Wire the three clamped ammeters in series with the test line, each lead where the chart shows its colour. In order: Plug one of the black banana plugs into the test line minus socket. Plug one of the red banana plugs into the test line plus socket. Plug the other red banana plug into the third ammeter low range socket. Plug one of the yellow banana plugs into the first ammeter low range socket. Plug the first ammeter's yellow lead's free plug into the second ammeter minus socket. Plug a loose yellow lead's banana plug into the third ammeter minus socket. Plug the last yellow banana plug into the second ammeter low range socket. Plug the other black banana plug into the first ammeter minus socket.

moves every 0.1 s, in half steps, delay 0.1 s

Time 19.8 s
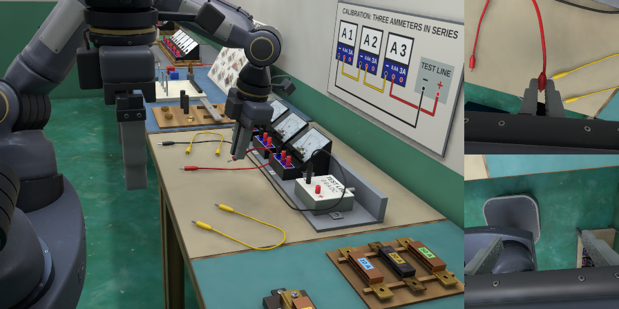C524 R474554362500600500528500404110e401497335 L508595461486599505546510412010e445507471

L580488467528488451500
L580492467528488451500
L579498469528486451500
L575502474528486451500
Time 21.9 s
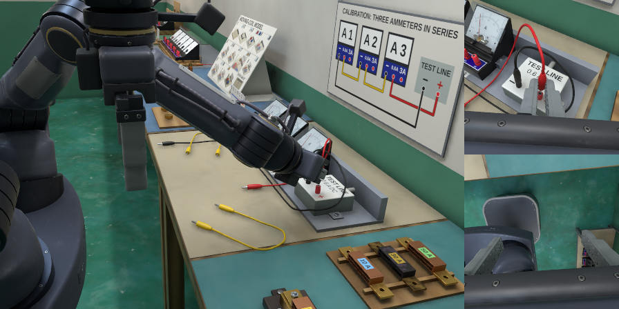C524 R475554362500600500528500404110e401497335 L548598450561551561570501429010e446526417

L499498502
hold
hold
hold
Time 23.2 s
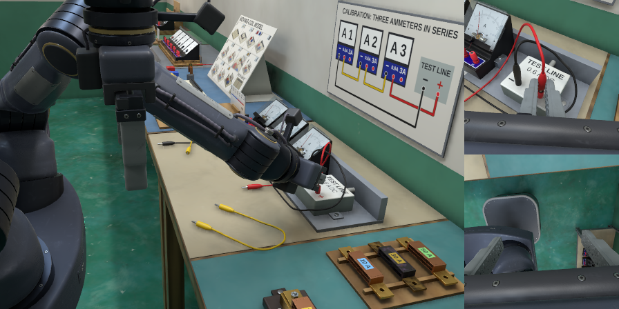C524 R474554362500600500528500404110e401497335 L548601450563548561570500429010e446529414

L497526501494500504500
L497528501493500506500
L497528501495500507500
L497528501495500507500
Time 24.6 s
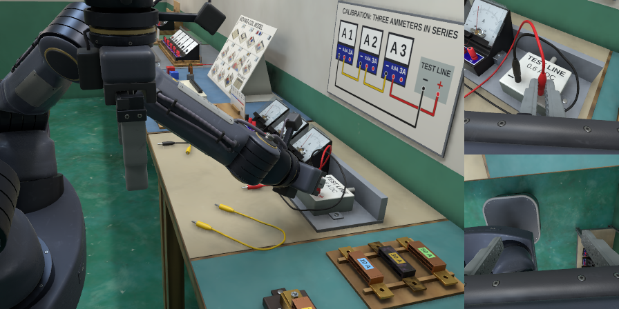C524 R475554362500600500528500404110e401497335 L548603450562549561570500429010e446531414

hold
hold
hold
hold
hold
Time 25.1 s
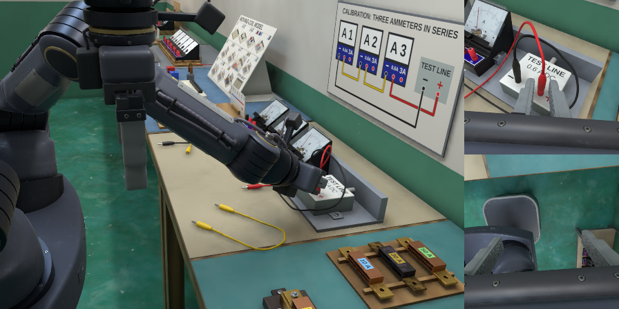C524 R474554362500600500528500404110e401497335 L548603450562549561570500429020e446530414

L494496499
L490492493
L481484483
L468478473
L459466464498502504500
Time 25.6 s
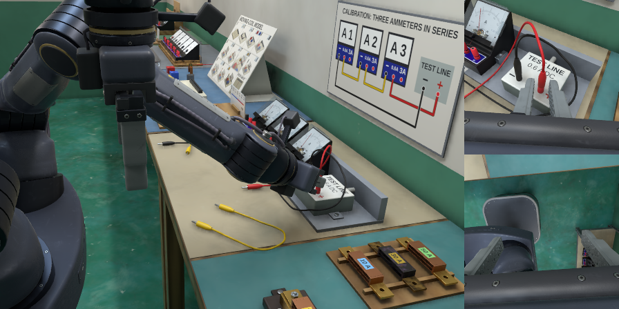C524 R475554362500600500528500404110e401497335 L546601448562549562570500429020e444529413

L456456461494504513500
L461448465488506523500
L463438471483510534500
L467440490480514541500
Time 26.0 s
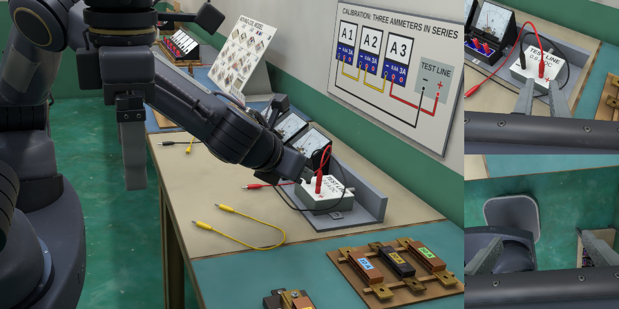C524 R474554362500600500528500404110e401497335 L537592440559557557568503427020e437517418

L468448512477516547500
L467462536475518552510
L465482561475518552500
L464498576476516550500
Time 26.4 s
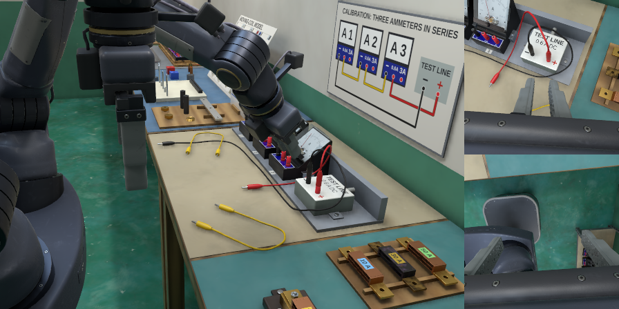C524 R474554362500600500528500404110e401497335 L530581441540583539556512418020e437504442

L464506582474516550500
L465514581474516550500
L467526575476516550500
L471542561476518550500
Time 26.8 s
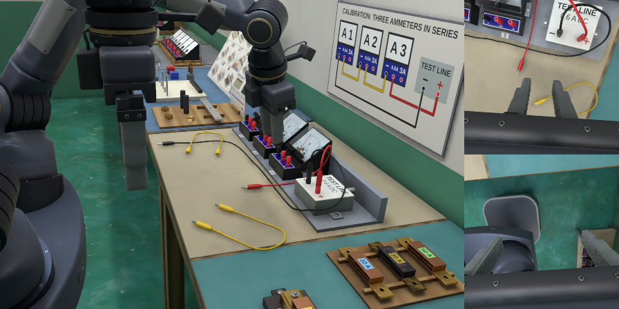C524 R475554362500600500528500404110e401497335 L523582458509598519540513409030e443505463

L476556549476518550500
L480566541476516549500
L484570532477516547500
L487568525480514541500
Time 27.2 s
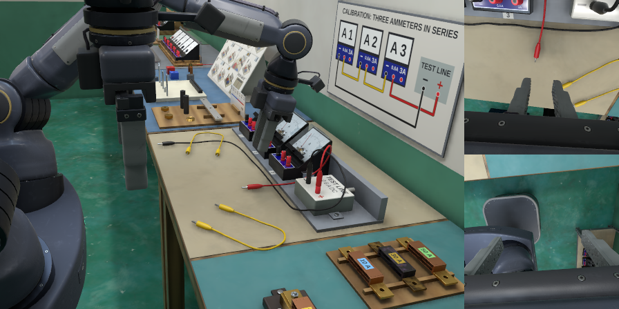C524 R475554362500600500528500404110e401497335 L518594470473596502523508403030e457519473

L490560518486512533500
L493546510490508522500
L496530505495504511500
L497516501
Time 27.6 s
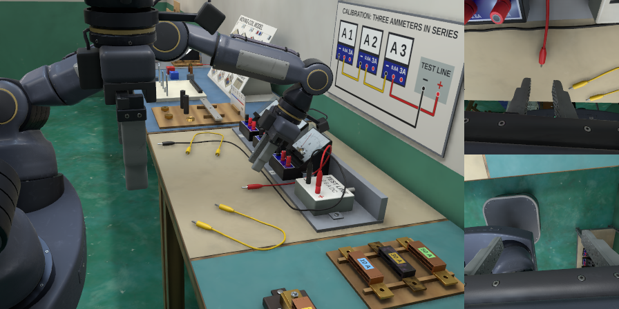C524 R475554362500600500528500404110e401497335 L516607474449586494513500401030e469539476

hold
hold
L497500501500500500500
hold
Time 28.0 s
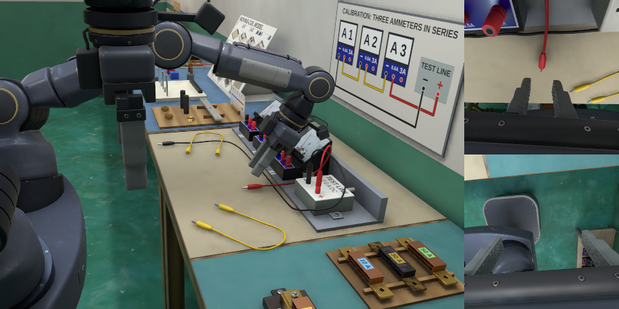C524 R474554362500600500528500404110e401497335 L516609474448585493513500401030e470541476

L497504501500500500491
L500512500
L499522502
L497528501
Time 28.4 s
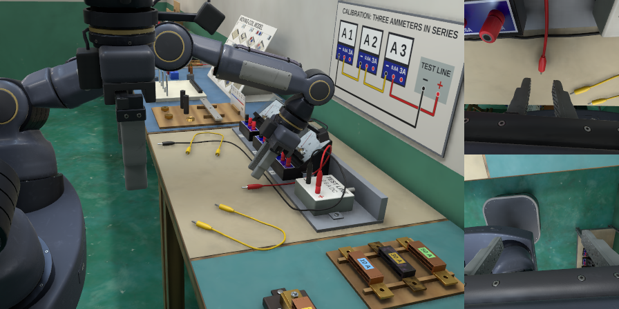C524 R474554362500600500528500404110e401497335 L516612474448585493513500401030e470542476

L497530501
L498530499
L497524501
L497516501
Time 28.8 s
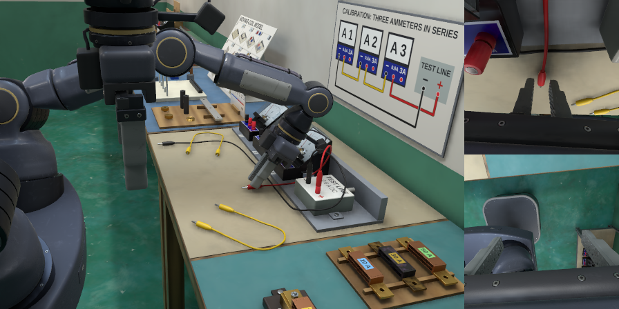C524 R475554362500600500528500404110e401497335 L516618474448585493512500401021e471545476

hold
L498502499
L498500499500500500479
hold
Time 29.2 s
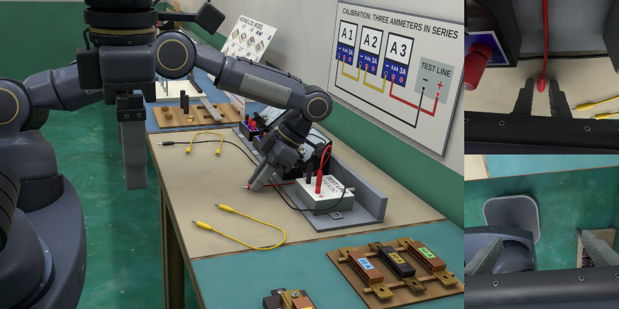C524 R474554362500600500528500404110e401497335 L516620474448585493512500401021e472546476

hold
hold
hold
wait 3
L498488504
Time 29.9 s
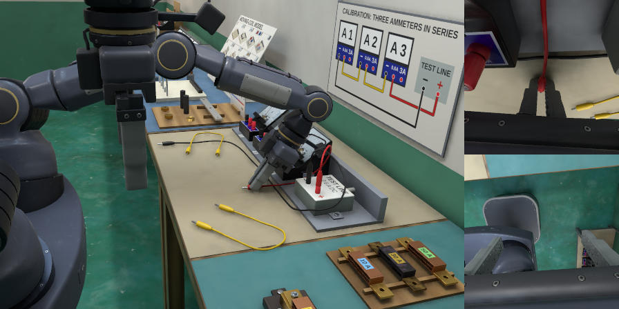C524 R475554362500600500528500404110e401497335 L516620474448585493512500401010e472547476

L500476504501500498500
L504454506502498490500
L505436509504498482500
L506426511507498470500
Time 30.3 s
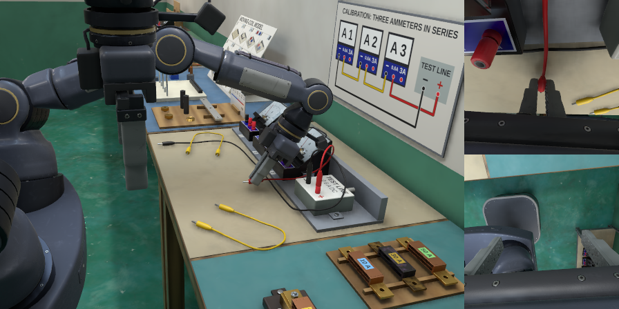C524 R475554362500600500528500404110e401497335 L517615475450586494513500401010e470542477

L509426515509496460500
L512432518510496452500
L513452521509496449500
L516468524509496449500
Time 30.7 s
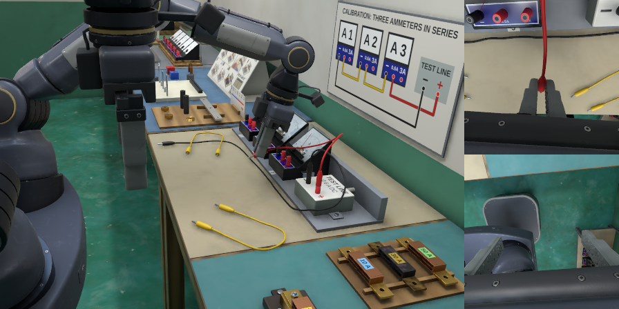C524 R474554362500600500528500404110e401497335 L519600478477597499516503401010e457520479

L516476529512496448500
L516482529513496447500
L515484526511496446500
L515486526511494446500
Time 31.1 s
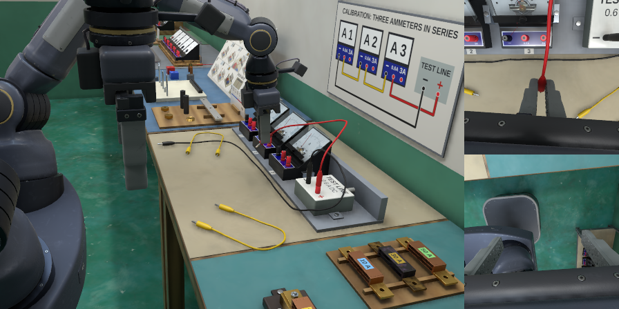C524 R474554362500600500528500404110e401497335 L522594484515599507520504402010e441506481

L515488526510494448500
L517494525513496447500
L518500523512496448500
L522508519508496451500
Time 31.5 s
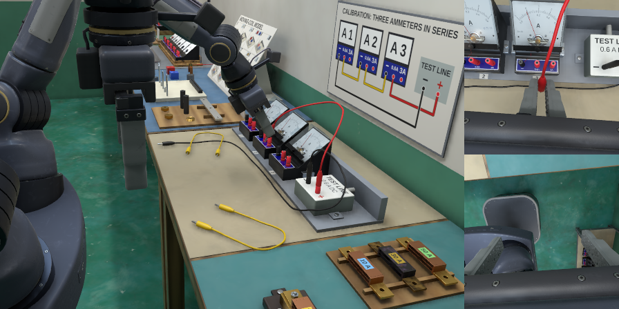C524 R474554362500600500528500404110e401497335 L526592489552584516525503403010e431499478

L527514514508498458500
L530514511509498465500
L530512511507498475500
L524510510505498485500
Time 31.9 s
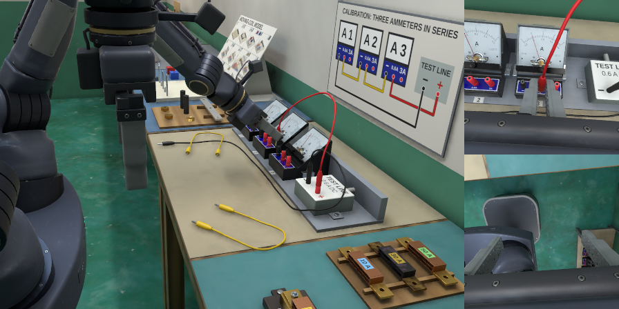C524 R475554362500600500528500404110e401497335 L532596493574563522528500404010e439502455

L514508508
L505504502499500497500
hold
L497500501500500500500
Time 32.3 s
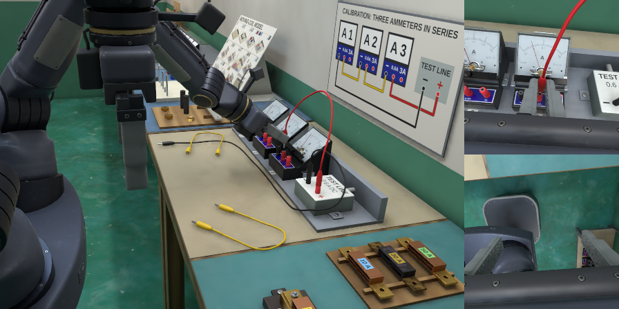C524 R475554362500600500528500404110e401497335 L535598494578557523529500404010e445508448

hold
hold
L499500502502500496500
L498502504504500495500
L499504502
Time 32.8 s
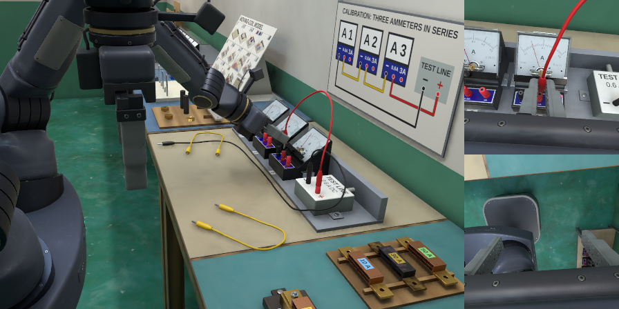C524 R474554362500600500528500404110e401497335 L535598494579557524529500404010e445508447

L499506502501500498500
L499510502
L497514501
L496516500
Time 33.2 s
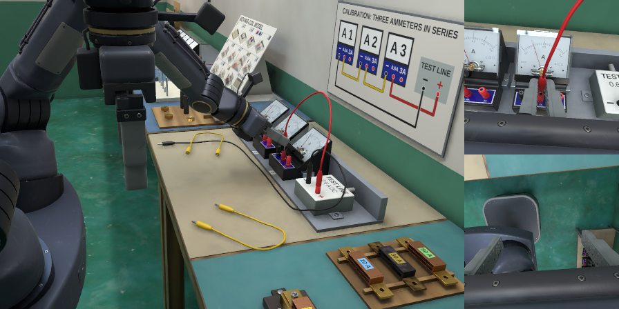C524 R474554362500600500528500404110e401497335 L536600494580555524529501404010e447511445

L497524501
L499530502499500506500
L499526502499500508500
L499530502
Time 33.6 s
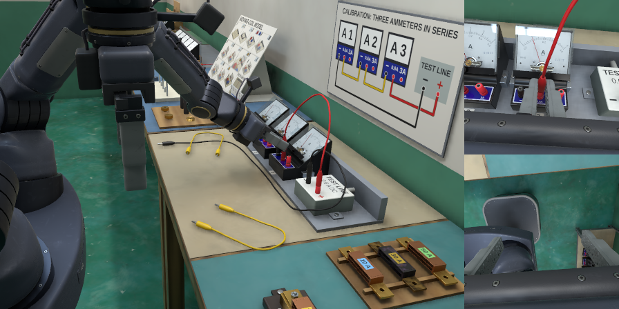C524 R474554362500600500528500404110e401497335 L535602494580555524528501404010e449513444

L497530501497500507500
L497526501
hold
hold
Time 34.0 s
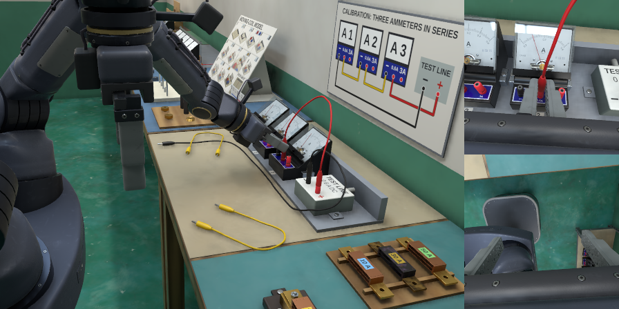C524 R474554362500600500528500404110e401497335 L535603494580556524528501404010e450513445

L497516501500500504500
L497508501501500503500
L499502502500500500500
L499496502
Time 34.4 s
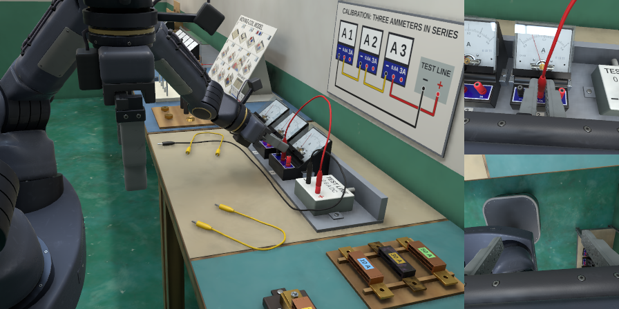C524 R474554362500600500528500404110e401497335 L535603494580556524528501404010e449513445

L499496502501500498500
hold
hold
L499496502500500500510
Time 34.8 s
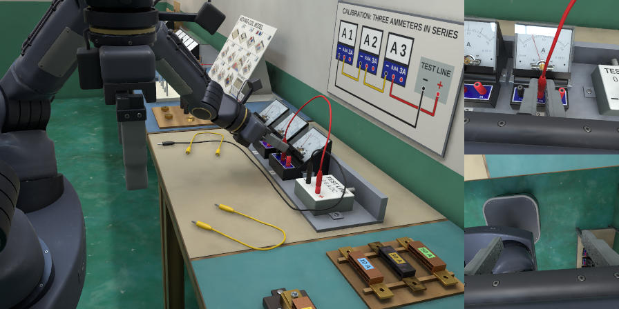C524 R475554362500600500528500404110e401497335 L535603494580555524528501404010e449513445

hold
hold
hold
hold
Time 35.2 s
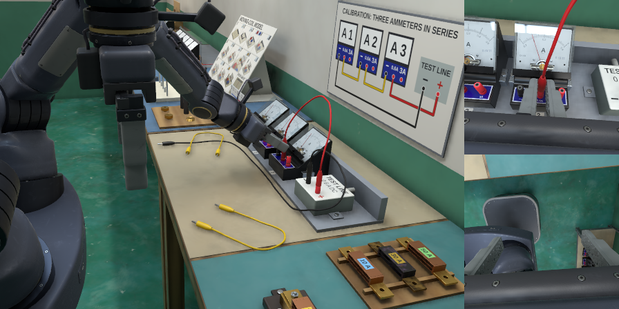C524 R475554362500600500528500404110e401497335 L536603494580556524528501404018e449512445

hold
L496498500
L490494498
L482488496
L470480493e475484487
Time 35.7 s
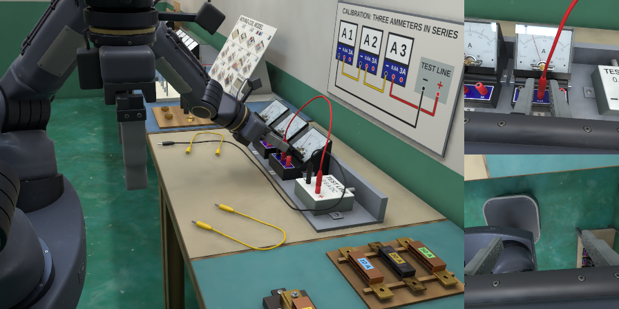C524 R475554362500600500528500404110e401497335 L535602494580556524528501404020e448512445

L460472487500500504500
L451468476503504514500
L449470471504510526500
L453480464505514537500
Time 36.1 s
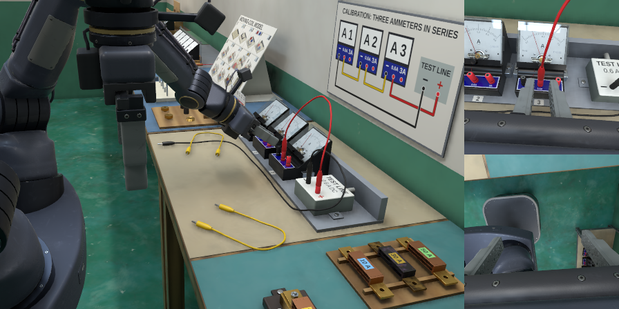C524 R475554362500600500528500404110e401497335 L527597491577559524527503404020e439505445

L459482458506516546510e431452632
L465480454508518552500e457476623
L466480448508520556500
L465486445507520558500
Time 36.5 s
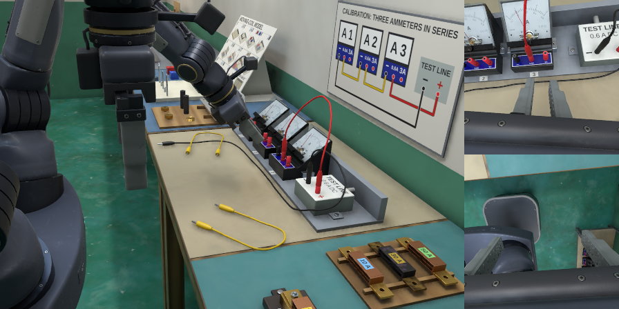C524 R474554362500600500528500404110e401497335 L518593482557580519513515402025e425495468

L466492444507522560500
L468502444507522560500
L468512449507520558500
L469520451507520558500
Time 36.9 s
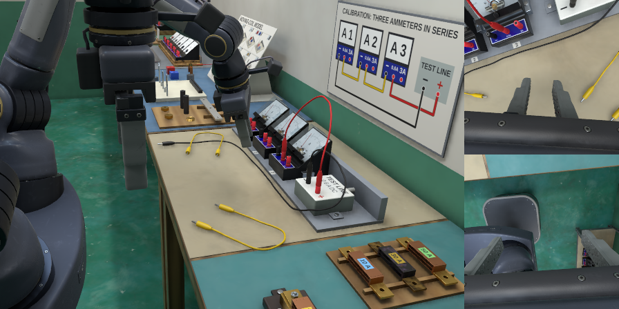C524 R474554362500600500528500404110e401497335 L511591470520596518489521403030e431498472

L470526450507520560500
L469530451507520560500
L470530454507520558500
L472532459509520554500
